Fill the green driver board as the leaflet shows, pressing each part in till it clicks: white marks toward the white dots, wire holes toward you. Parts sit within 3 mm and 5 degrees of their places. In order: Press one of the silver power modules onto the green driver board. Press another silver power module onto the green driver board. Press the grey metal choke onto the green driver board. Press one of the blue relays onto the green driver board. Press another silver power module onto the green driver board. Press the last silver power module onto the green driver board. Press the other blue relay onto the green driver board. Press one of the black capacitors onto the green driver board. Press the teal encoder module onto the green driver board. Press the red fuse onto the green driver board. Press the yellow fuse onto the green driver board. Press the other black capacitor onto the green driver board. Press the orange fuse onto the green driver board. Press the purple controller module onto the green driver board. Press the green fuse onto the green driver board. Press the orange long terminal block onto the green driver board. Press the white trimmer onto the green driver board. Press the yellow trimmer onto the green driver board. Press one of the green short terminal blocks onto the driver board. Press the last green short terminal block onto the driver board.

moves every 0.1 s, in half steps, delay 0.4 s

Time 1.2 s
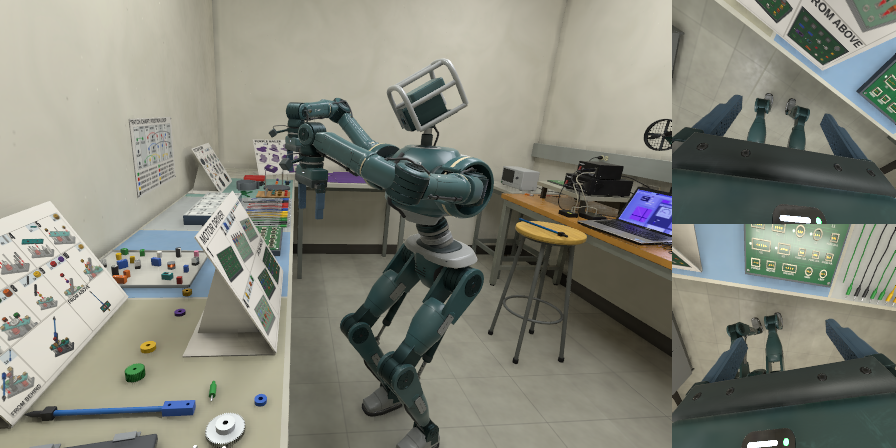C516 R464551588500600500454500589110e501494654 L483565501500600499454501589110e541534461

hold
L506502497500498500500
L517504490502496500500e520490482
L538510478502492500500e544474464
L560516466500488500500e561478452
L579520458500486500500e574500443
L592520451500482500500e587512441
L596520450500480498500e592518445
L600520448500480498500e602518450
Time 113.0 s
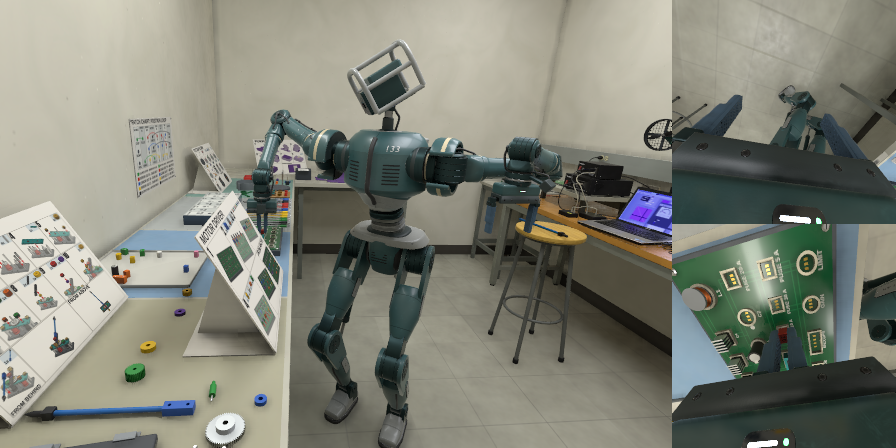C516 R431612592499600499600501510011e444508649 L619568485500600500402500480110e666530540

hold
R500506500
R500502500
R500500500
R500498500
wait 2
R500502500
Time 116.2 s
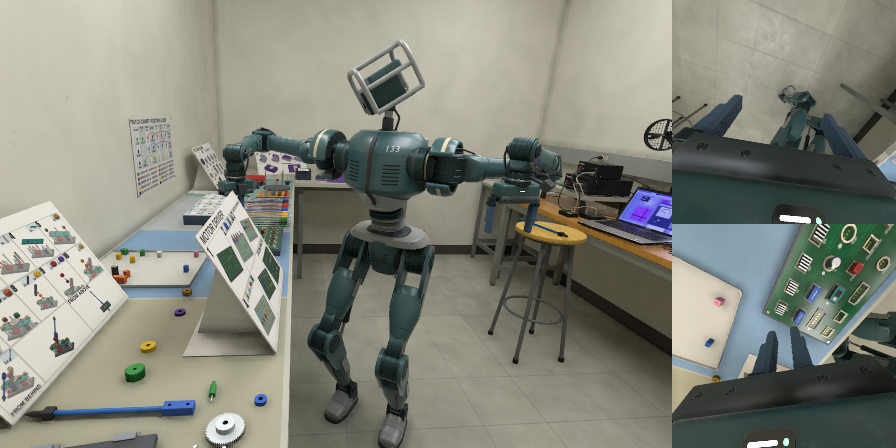C516 R415585556500600499565501576019e423529631 L619568485500600500402500480110e666530540

R449510386500432502500e494500379
R451534391500434502500
R455566403498442502500
R460590418498450504500
R465604430498456504500
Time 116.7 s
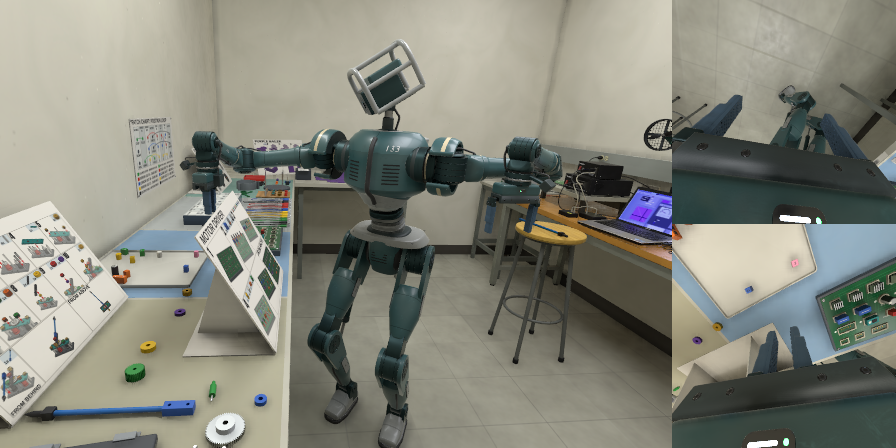C516 R402575526501600499508501600019e413544597 L619568485500600500402500480110e666530540

R468606439500462504500
R471598447500468504500
R474582457498472502500
R481558472498480502500
R487534485500490504500
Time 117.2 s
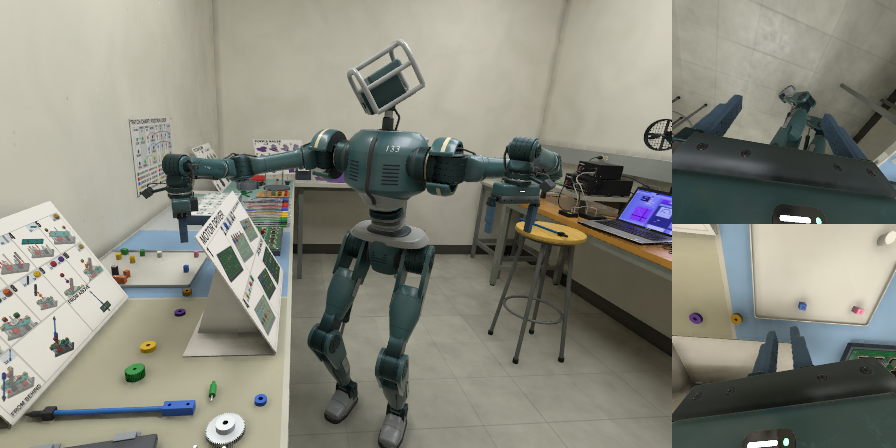C516 R391593502502600499458502591019e417548571 L619568485500600500402500480110e666530540

R491516493500496504500
hold
R496502500
hold
hold
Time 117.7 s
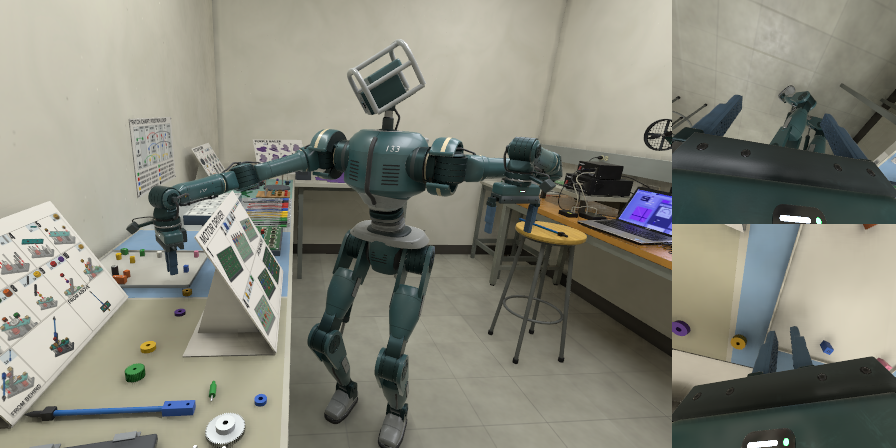C516 R386611492501600499439501579019e424551556 L619568485500600500402500480110e666530540

hold
B503499496
B512498484
B525496466
B538494451
B546491440
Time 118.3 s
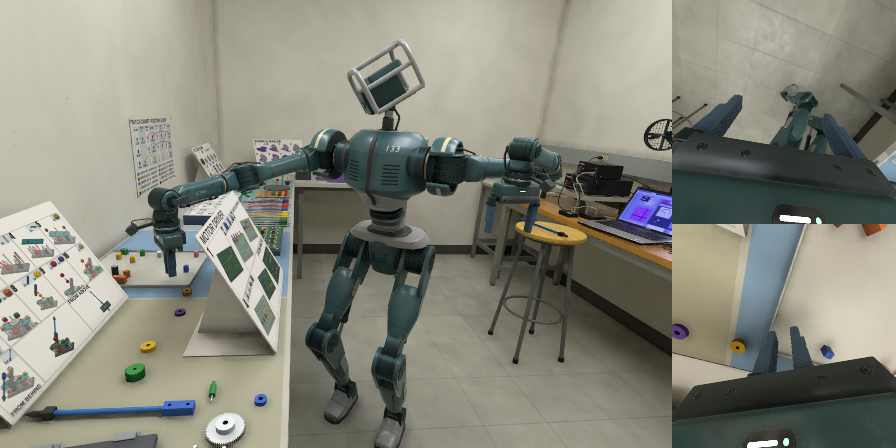C516 R385612491500600499439501579019e424551555 L619568485500600500402500480110e666530540

B550490435
B549490434
B544492441
B536494451
B525496467
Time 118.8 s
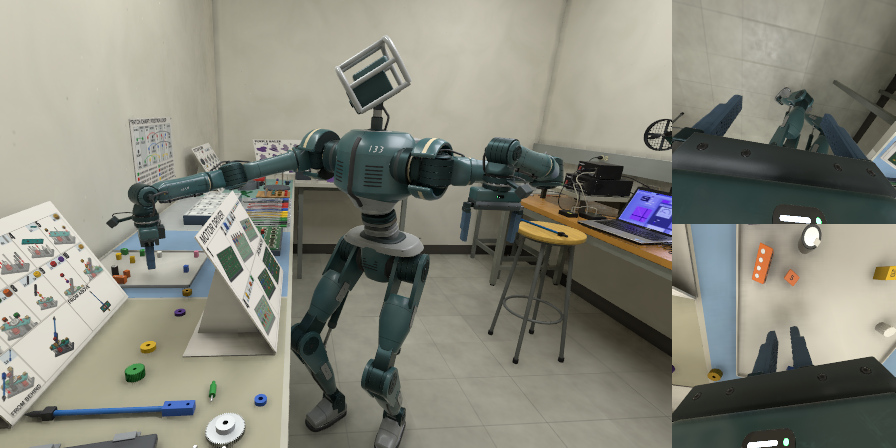C516 R362612505500600499452501588019e413551561 L592568462500600500400500496110e651530513

B512498484
hold
hold
hold
hold
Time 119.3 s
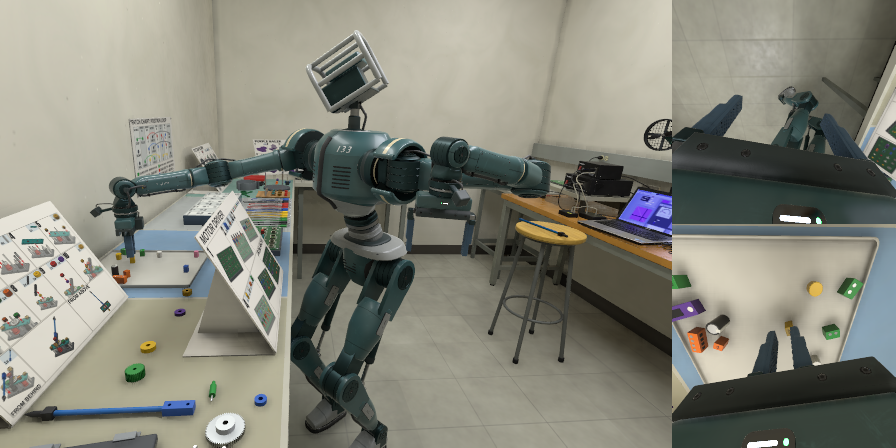C516 R339612524500600499469501595019e398551572 L557568440501600501401501514110e622530477

hold
hold
R499506504
R496512507
R498520507
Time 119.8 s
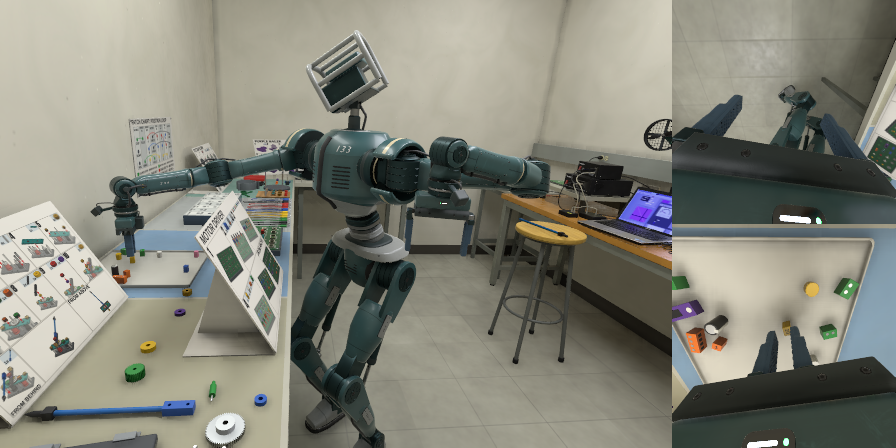C516 R339612525500600499468501595019e397551572 L557568441500600500401500514110e621530476

R500522502
R500518500
R500510500
R500504500
hold
R500500498498500500481
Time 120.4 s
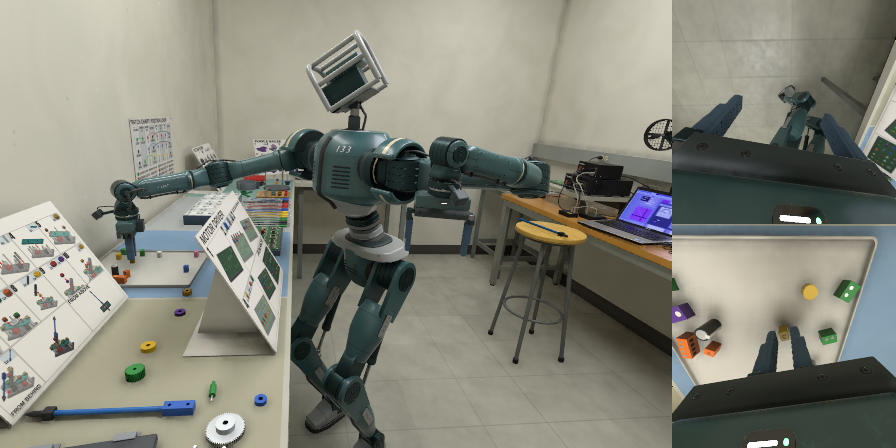C516 R339615526500600499468501595019e398553572 L557568441500600500401500514110e621530476

hold
R500500500500500500500
hold
hold
hold
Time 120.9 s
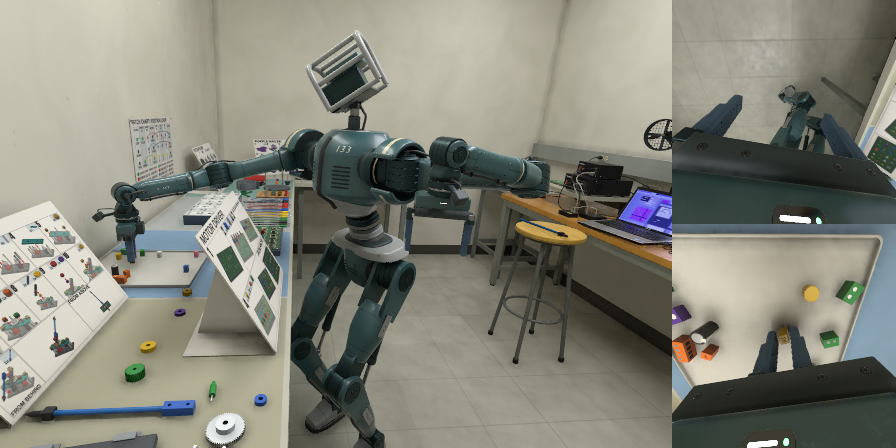C516 R339617525500600499469501595013e398553572 L557568441500600500401500514110e621530476

R500488500
R500474502
R509466512500506500500
R523468527500516500500
R543474549500528500500
R562478567500540498500
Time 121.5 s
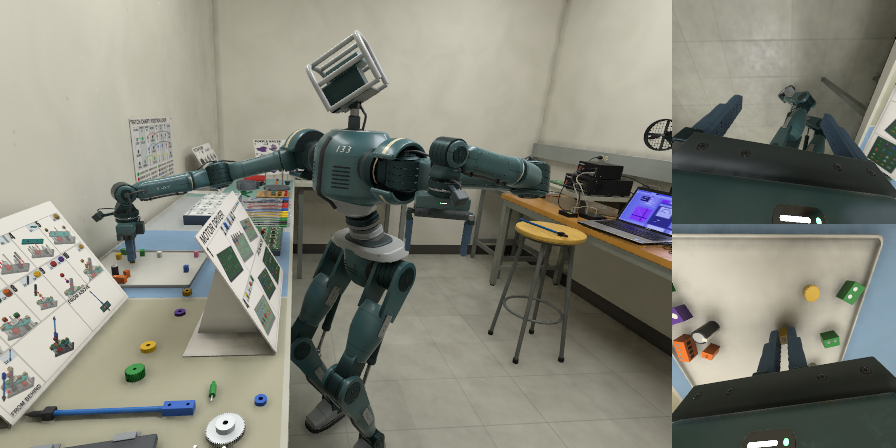C516 R339616525500600499468501595011e398553572 L557568441500600500401500514110e621530476

R579480586500550498500
R588482598500558498500
R591484603500562498500
R593488603499562496500
R596490604499562496500
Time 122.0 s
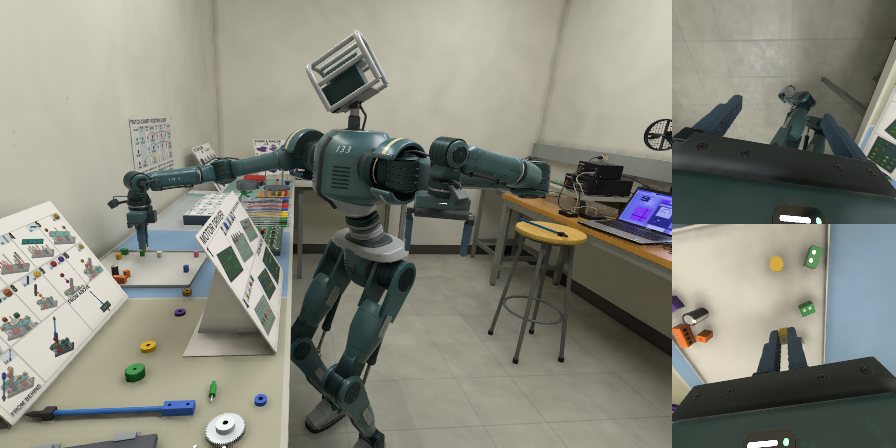C516 R347608535499600499487501599011e397553592 L557568441500600500401500514110e621530476

R593492603500562498500
R591492603500562498500
R594494605501562498500
R593498603500562498500
R594500605500562498500e599392558
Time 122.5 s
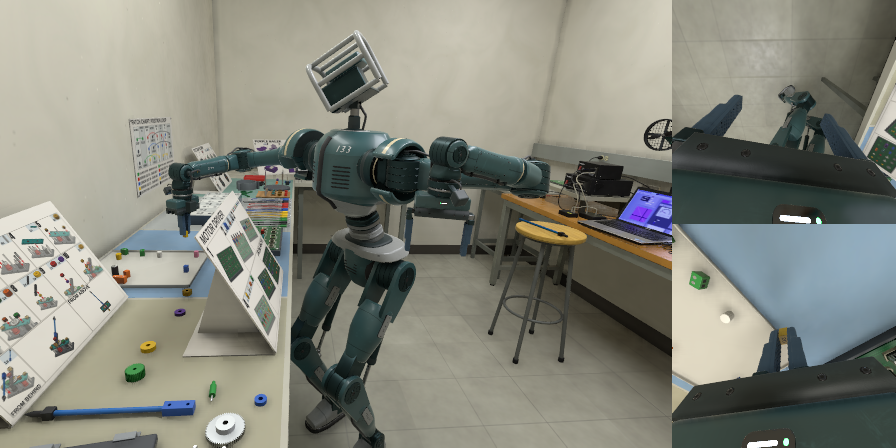C516 R372604561499600499541502591011e409545628 L557568441500600500401500514110e621530476

R592500605500562498500e605398542
R591502601500562500500e611406530
R582504589500554500500
R568504576500544498500
R546506553500530498500
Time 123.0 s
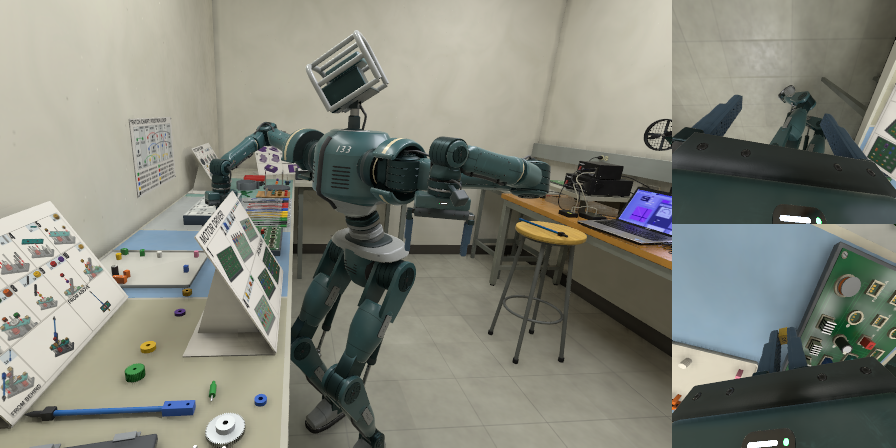C516 R397603588499600500583501555011e431518649 L557568441500600500401500514110e621530476

R528510530500518500500
R514508513502508500500
R506504507502504500500
hold
hold
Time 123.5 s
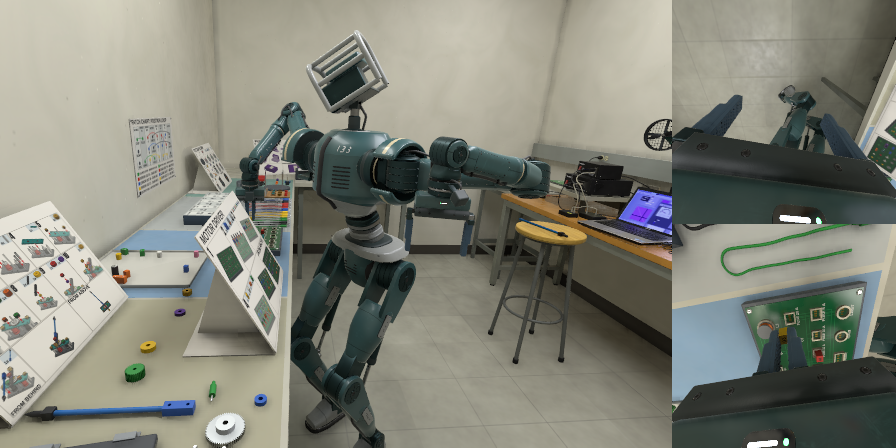C516 R417604610499600499599501513011e455499652 L557568441500600500401500514110e621530476

hold
R498506500
R498514499
R500520498
R500524500
R500520500
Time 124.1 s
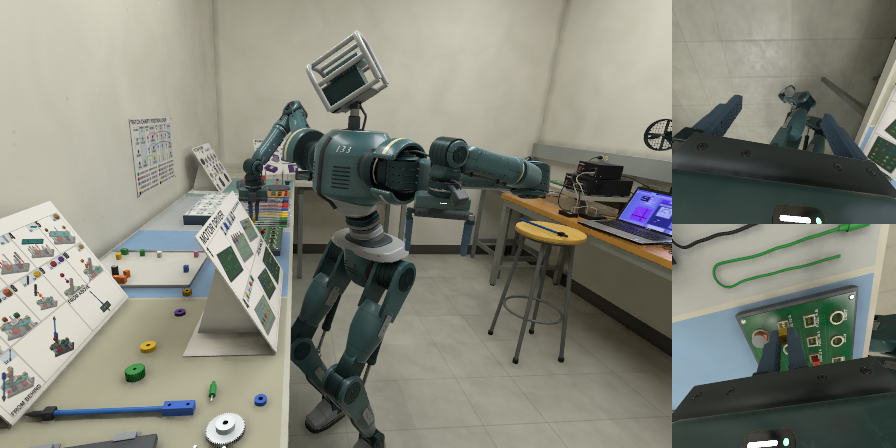C516 R419605611499600500600501509011e456499652 L557568441500600500401500514110e621530476

R500516500
R500512500
R500510502
R500508502
R500510502
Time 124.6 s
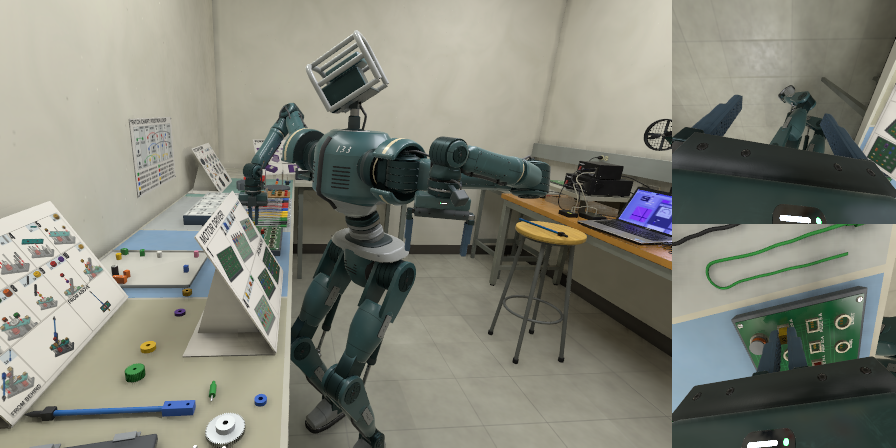C516 R419610611499600500600501509011e452501652 L557568441500600500401500514110e621530476

R500510502500500498500
hold
hold
R500506502
R500502500
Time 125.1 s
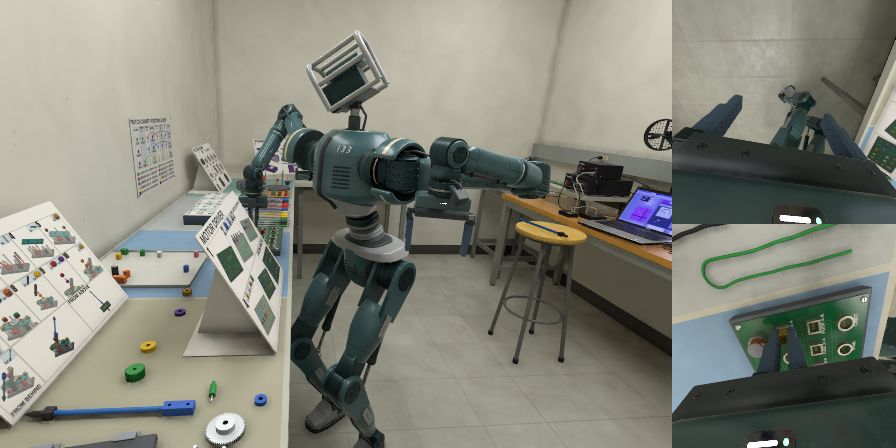C516 R419611611498600500600502509011e451502652 L557568441500600500401500514110e621530476

R500500500
hold
hold
R500504500
R500508500
R500506500
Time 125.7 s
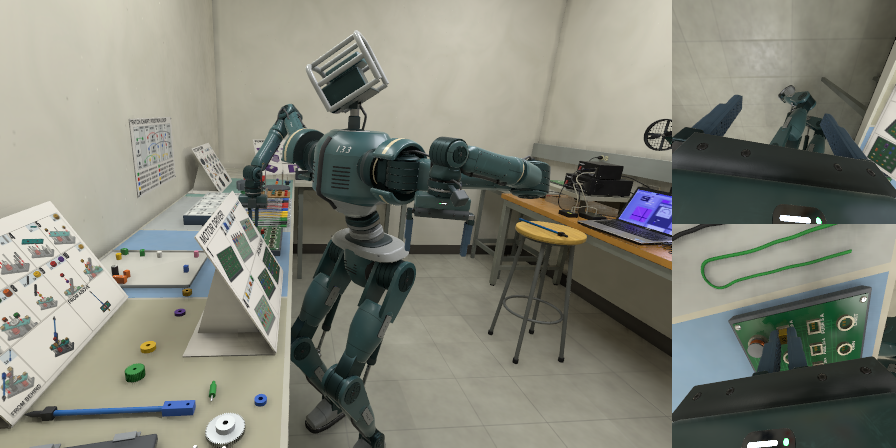C516 R418611611499600499600501509011e451502652 L557568441500600500401500514110e621530476

R500504500500500500514
R500504500500500500508
hold
hold
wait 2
R500482500e517494504
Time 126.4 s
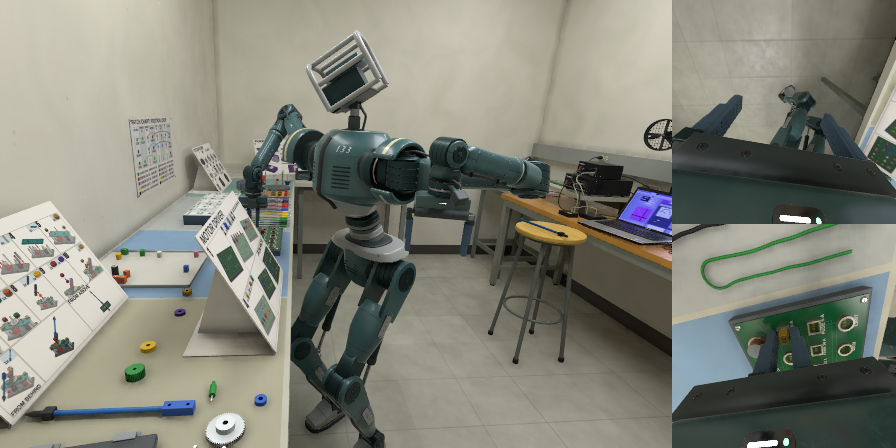C516 R418612611499600499600501509019e450502652 L557568441500600500401500514110e621530476

R498468499500498500506
R486470493500496500500
R472484486500492500500
R444492475500484498500
R421494462500476498500
R401496450500470500500
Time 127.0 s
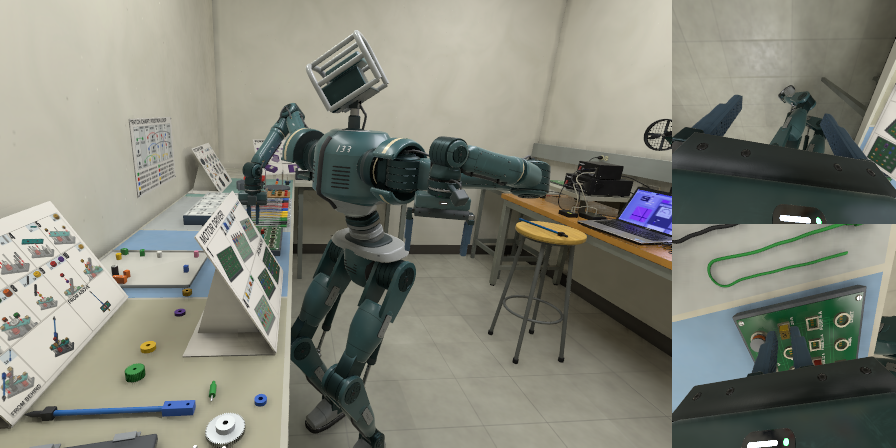C516 R418608611499600500599501510024e453501653 L557568441500600500401500514110e621530476

R392498444500466500500
R387500443498466500500
R387500443499466502500
R385500442500464502500
R387502441500464502500
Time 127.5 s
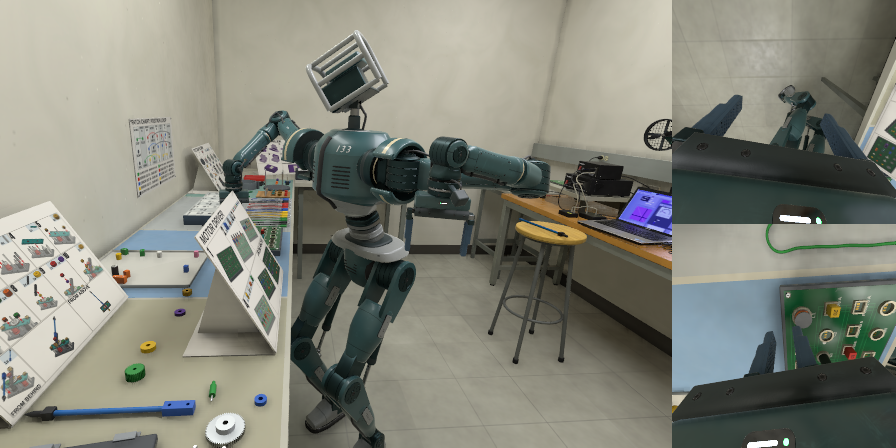C516 R399605602500600499595500530025e442509652 L557568441500600500401500514110e621530476

R385504442500466502500
R387506443500466502500
R387506443500464502500e436574409
R387508443500466502500e439556396
R399508451500470502500
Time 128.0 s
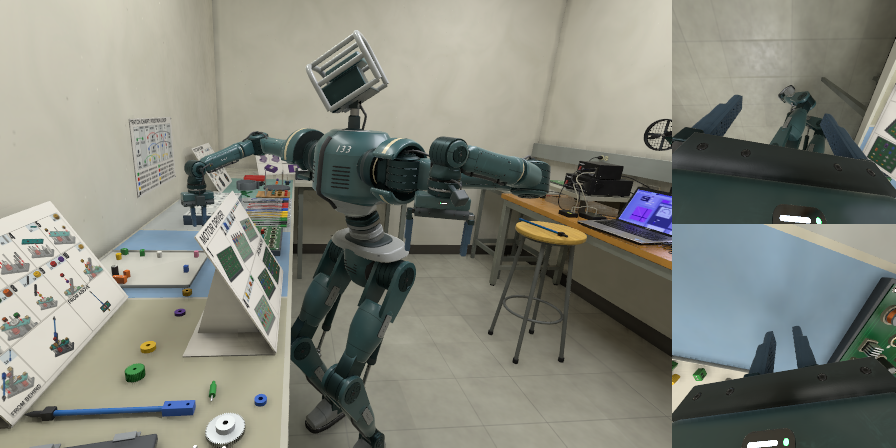C516 R368606587500600499581501559025e420531642 L557568441500600500401500514110e621530476

R416508461501474504500
R442508473501482504500
R466510486501490504500
R483508496
R492504500
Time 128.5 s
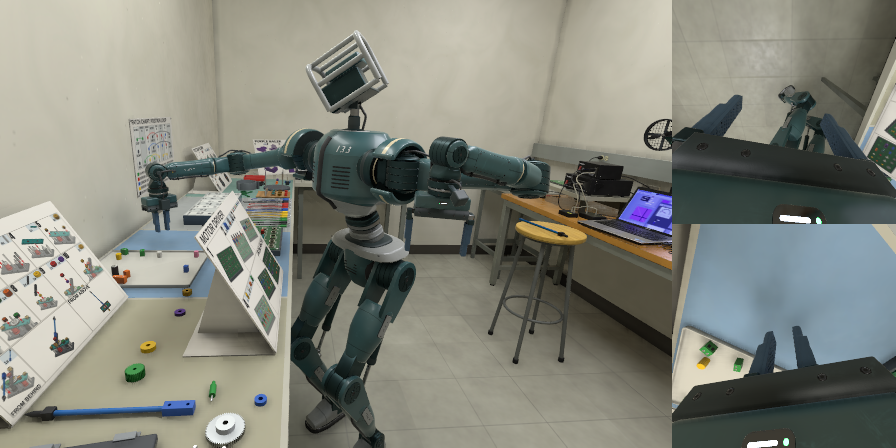C516 R340608573501600498560501580025e403549617 L557568441500600500401500514110e621530476

R496500501
hold
hold
hold
B501502504
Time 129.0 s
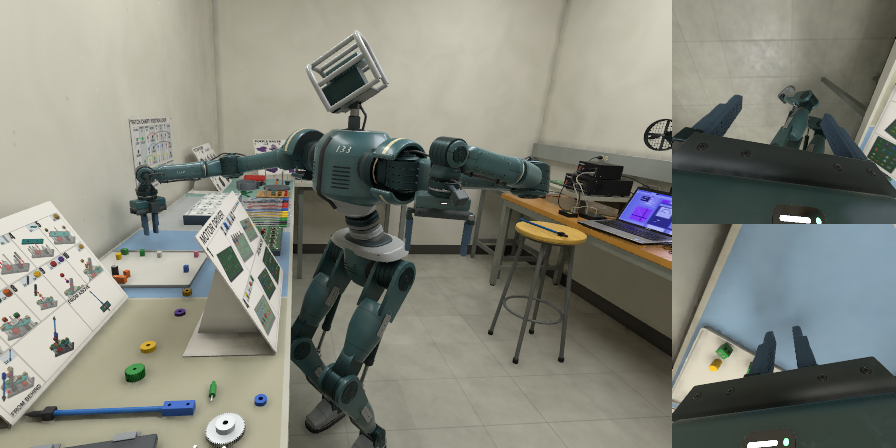C516 R334610570500600498555502584025e400550606 L557568441500600500401500514110e621530476

B505508516
B510517532
B515525547
B518529555
B519530557
B517528552
B513522542
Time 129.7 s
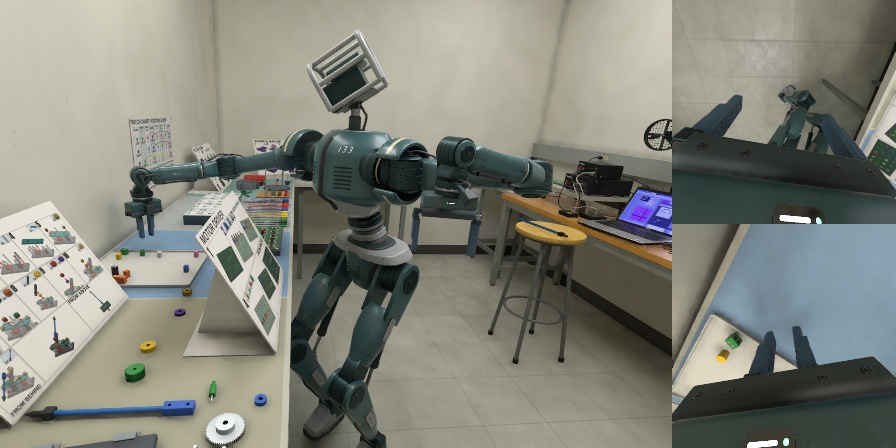C516 R333610558500600498551502586025e398550597 L563567439500600500400500510110e625530477

B509514528
hold
hold
hold
hold
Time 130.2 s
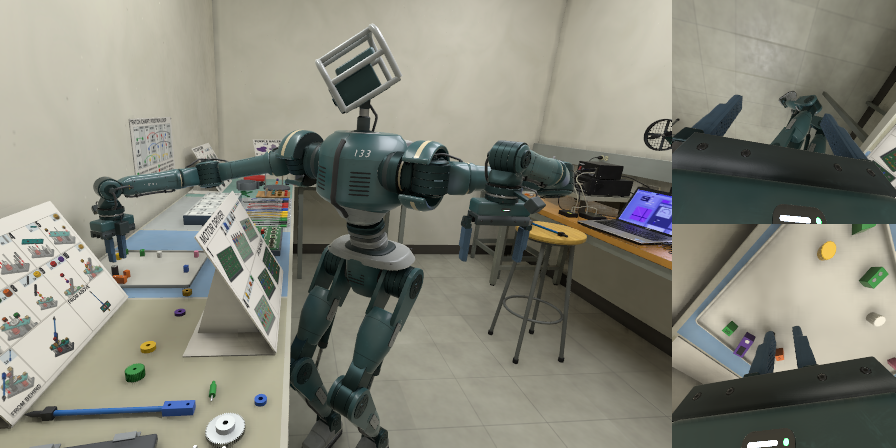C516 R338609505500600499533501594025e394550556 L587568432500600501400500490110e640530482

hold
hold
hold
R500510500
R500522500
